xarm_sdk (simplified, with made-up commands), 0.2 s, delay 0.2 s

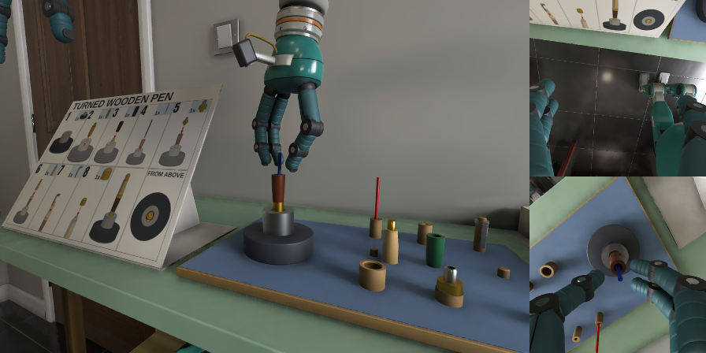R 512 141 926, 0 12 -99, 57 81 10, 27, tips 0 -23 145, 12 21 146, -12 21 146. L 352 390 1057, 0 0 -100, 0 -100 0, 126, tips 0 75 145, 12 -74 147, -12 -74 147. Head 22 7. Camera 178 34 941, 92 37 -12, 37 -93 0
right.set_servo_cartesian([511.9, 141.4, 926.5, 174.2, -4.2, 145.2])
right.set_gripper_position(181)
right.move_thumb(0.0, -22.8, 145.4)
right.move_index(11.5, 21.0, 146.2)
right.move_middle(-11.5, 21.4, 146.4)
left.set_servo_cartesian([351.5, 390.3, 1057.2, 180.0, 0.0, 0.0])
left.set_gripper_position(850)
left.move_thumb(0.0, 75.1, 145.4)
left.move_index(11.5, -74.0, 146.6)
left.move_middle(-11.5, -74.0, 146.6)
head.move(21.7, 6.8)

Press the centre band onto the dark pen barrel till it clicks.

right.set_servo_cartesian([511.0, 139.5, 949.1, 174.3, -4.0, 145.2])
right.set_gripper_position(217)
right.move_thumb(0.0, -24.8, 145.3)
right.move_index(11.5, 23.6, 146.1)
right.move_middle(-11.5, 23.6, 146.4)
left.set_servo_cartesian([351.6, 390.4, 1057.4, 180.0, 0.0, 0.0])
